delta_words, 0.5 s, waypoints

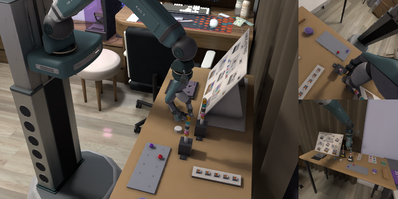R 135 658 831, 55 80 -24, -73 60 32, 5, tips 14 36 124, 23 57 124, 6 55 125. Camera 828, 1 58 81, 100 -1 0

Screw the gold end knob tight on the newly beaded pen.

R right 1 down 1 tipaway 0 open 8t500496500i500504500m500504500
